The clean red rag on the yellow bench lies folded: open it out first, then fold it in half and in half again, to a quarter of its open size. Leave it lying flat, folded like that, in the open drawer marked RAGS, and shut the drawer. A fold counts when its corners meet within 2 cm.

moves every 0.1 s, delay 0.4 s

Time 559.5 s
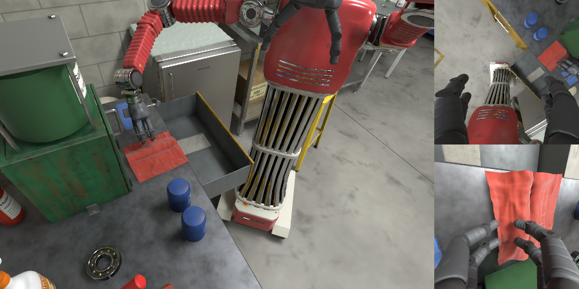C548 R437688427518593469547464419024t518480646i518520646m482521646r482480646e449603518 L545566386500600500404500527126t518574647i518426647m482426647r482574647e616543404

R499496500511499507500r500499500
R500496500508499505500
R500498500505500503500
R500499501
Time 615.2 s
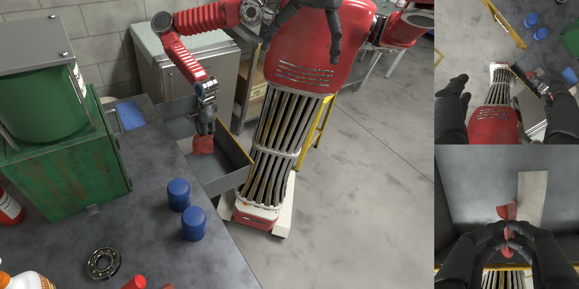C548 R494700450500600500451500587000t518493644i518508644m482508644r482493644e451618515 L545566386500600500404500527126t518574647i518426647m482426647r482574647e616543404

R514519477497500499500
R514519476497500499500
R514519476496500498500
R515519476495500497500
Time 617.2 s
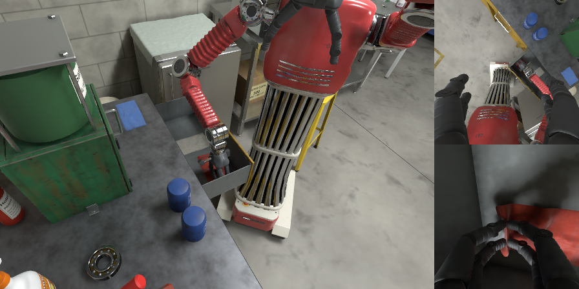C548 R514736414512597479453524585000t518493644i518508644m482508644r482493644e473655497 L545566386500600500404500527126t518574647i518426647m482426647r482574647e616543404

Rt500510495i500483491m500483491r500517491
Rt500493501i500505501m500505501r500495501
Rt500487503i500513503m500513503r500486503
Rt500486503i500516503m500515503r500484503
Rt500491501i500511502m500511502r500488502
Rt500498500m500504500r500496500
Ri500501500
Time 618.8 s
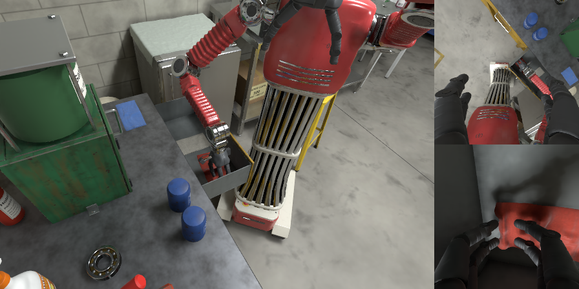C548 R513731415509598483452519586025t518479647i518521647m482521646r482479647e472653496 L545566386500600500404500527126t518574647i518426647m482426647r482574647e616543404

R490493521507500504500
R494495513505500502500
R498497506
hold
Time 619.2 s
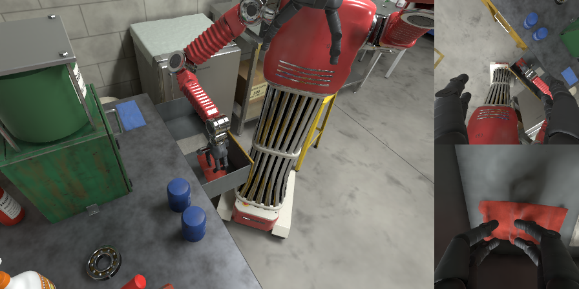C548 R508726426502600495451505587025t518479647i518521647m482521646r482479647e467649498 L545566386500600500404500527126t518574647i518426647m482426647r482574647e616543404

hold
hold
R502503500500502500500
R503509500500504500500
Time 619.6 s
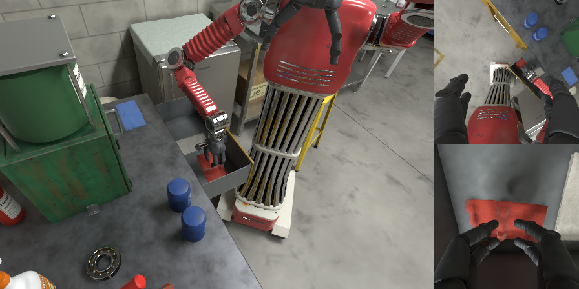C548 R507725430500600500451500587025t518479647i518521647m482521646r482479647e466647499 L545566386500600500404500527126t518574647i518426647m482426647r482574647e616543404

R505515500500506501500
R506518500500507501500
R505516500
R503513500499502500500
R501510500
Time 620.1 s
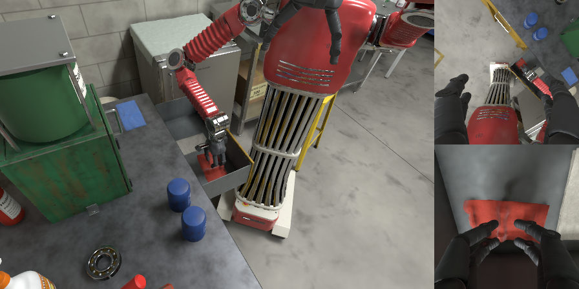C548 R507728430500600500455500589025t518479647i518521647m482521646r482479647e468650499 L545566386500600500404500527126t518574647i518426647m482426647r482574647e616543404

R501506501
R501503501
R501502501
hold
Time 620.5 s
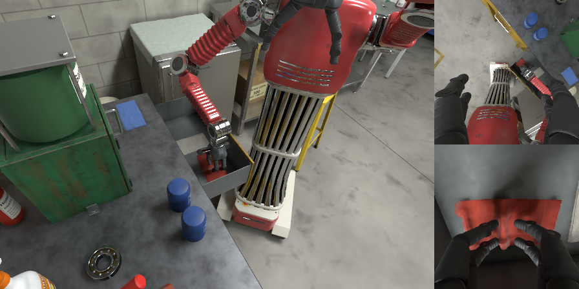C548 R509735430499600500461500592025t518479647i518521647m482521646r482479647e471653499 L545566386500600500404500527126t518574647i518426647m482426647r482574647e616543404

hold
hold
R500499500
R500500500
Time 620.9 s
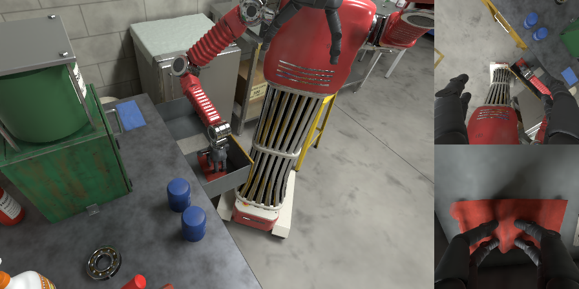C548 R509737430500600500461500592025t518479647i518521647m482521646r482479647e472654499 L545566386500600500404500527126t518574647i518426647m482426647r482574647e616543404

R500501500
hold
R500501501
hold
Ri500501500m500500501
hold
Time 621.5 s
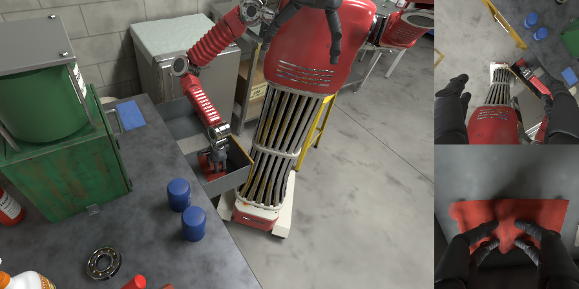C548 R509738429500600499460500592025t518479647i518521647m482521646r482479647e472654498 L545566386500600500404500527126t518574647i518426647m482426647r482574647e616543404

hold
R500496501
R499492502r500499500
R499493502
R499497503
R500502502
R500505501
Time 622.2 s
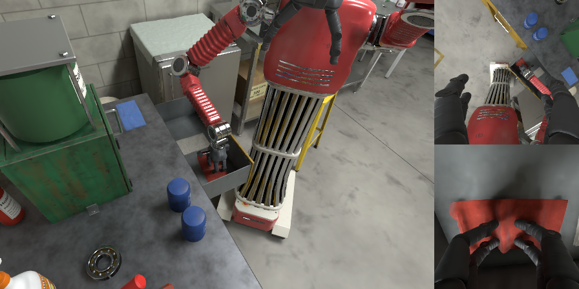C548 R509736430500600500460500592026t518479647i518521646m482521647r482479647e471653499 L545566386500600500404500527126t518574647i518426647m482426647r482574647e616543404

R500505501
R500503500r500501500
hold
hold
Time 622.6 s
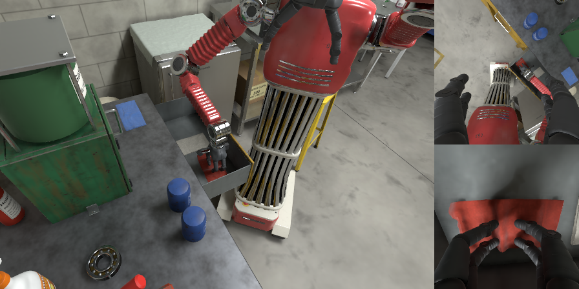C548 R509737430499600500460500592026t518479647i518521646m482521647r482478647e471653499 L545566386500600500404500527126t518574647i518426647m482426647r482574647e616543404

hold
Rt500504500i500497500m500496500r500503500
R500501501500500500500t500505500i500495500m500495500r500505500
Rt500505500m500495500
Rt500505500i500495500m500495500r500504500
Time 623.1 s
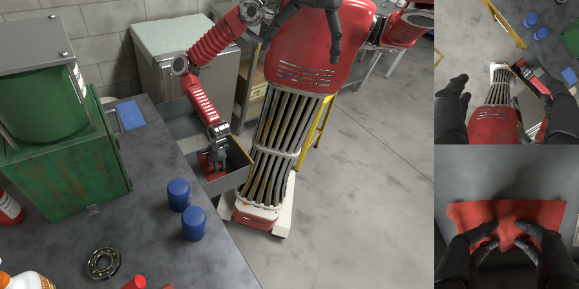C548 R509738430500600500460500592026t518479647i518521646m482521647r482479646e472653499 L545566386500600500404500527126t518574647i518426647m482426647r482574647e616543404

Rt500505500i500496500m500495500r500504500
Rt500505500i500496500m500496500r500504500
Rt500505500i500496500m500496500r500504500
Rt500505500i500496500m500496500r500504500
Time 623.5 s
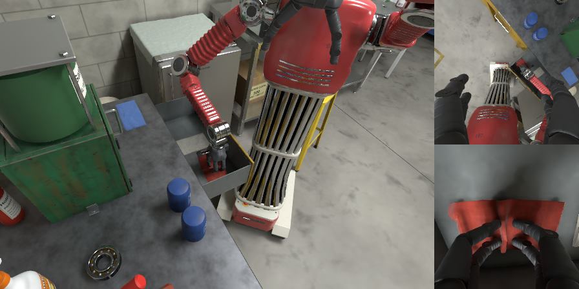C548 R509738430500600500460500592015t518485647i518517646m482515646r482484646e472653499 L545566386500600500404500527126t518574647i518426647m482426647r482574647e616543404

Rt500505500i500495500m500496500r500504500
Rt500505500i500495500m500495500r500504500
Rt500505500i500495500m500495500r500505500
Rt500505500i500494500m500495500r500505500
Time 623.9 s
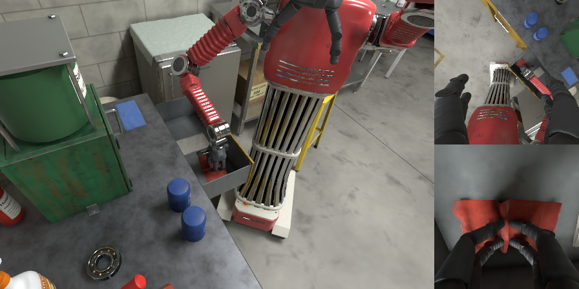C548 R509738430500600500460500592005t518491647i518513647m482511646r482488646e472653499 L545566386500600500404500527126t518574647i518426647m482426647r482574647e616543404

Rt500502499i500493499m500494499r500506499
Ri500498499m500498499r500507499
Rr500508499
Rt500510496i500487495m500488495r500512495
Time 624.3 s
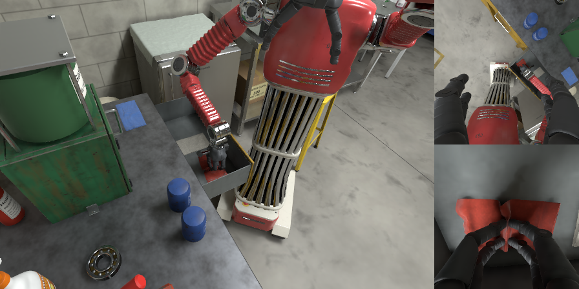C548 R509737430500600500460500592001t518494648i518511648m482509648r482490648e472653499 L545566386500600500404500527126t518574647i518426647m482426647r482574647e616543404

Rt500521488i500470483m500470483r500527483
Rt500531479i500457469m500457469r500540469
Rt500534476i500453464m500455465r500543465
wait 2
Rt500533477
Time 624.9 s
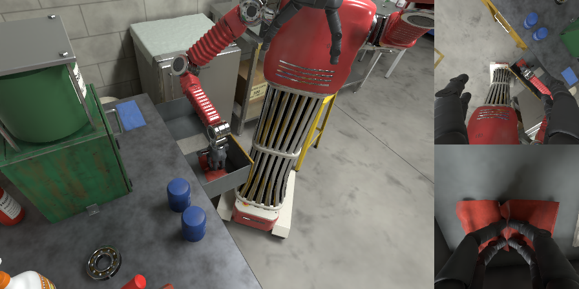C548 R509737430500600500461500592000t518495647i518510647m482508647r482492647e472653499 L545566386500600500404500527126t518574647i518426647m482426647r482574647e616543404

R500500501
R500496501
R500491501
R500484500
R501483500
R500486500
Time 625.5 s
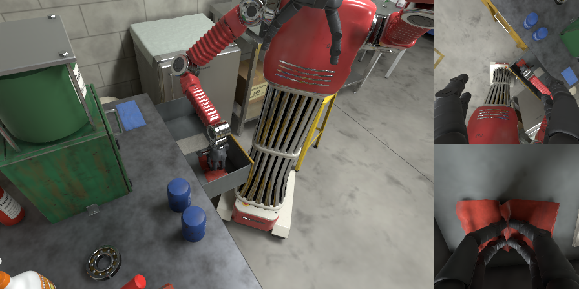C548 R509737430499600500460500592000t518495647i518510647m482508647r482493647e471653499 L545566386500600500404500527126t518574647i518426647m482426647r482574647e616543404

R500490500
R500495500501500499500
hold
hold
